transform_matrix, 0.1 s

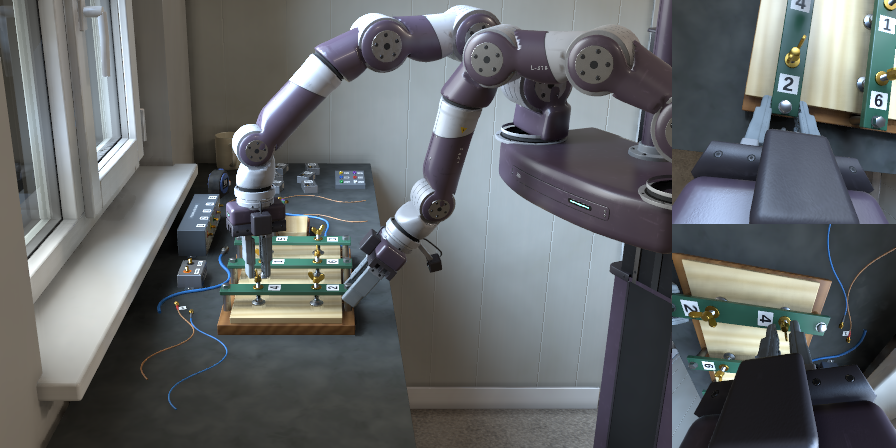R 573 -259 100, 0 1 -100, 100 -6 0, 18. L 420 -194 55, 57 -24 -79, -38 -92 0, 34. Base. Camera 981 1051 687, -37 -86 -34, -92 39 0
right matrix: 0.055 0.998 -0.002 0.573 0.998 -0.055 0.012 -0.259 0.011 -0.003 -1.000 0.100; gripper: 0.018
left matrix: 0.727 -0.385 0.568 0.420 -0.302 -0.923 -0.239 -0.194 0.617 0.002 -0.787 0.055; gripper: 0.034
base: 0.000 0.000 0.000

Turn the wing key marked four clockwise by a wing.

right matrix: 0.059 0.998 -0.003 0.573 0.998 -0.059 0.012 -0.259 0.012 -0.004 -1.000 0.098; gripper: 0.006
left matrix: 0.728 -0.386 0.567 0.419 -0.302 -0.923 -0.240 -0.194 0.616 0.003 -0.788 0.055; gripper: 0.000
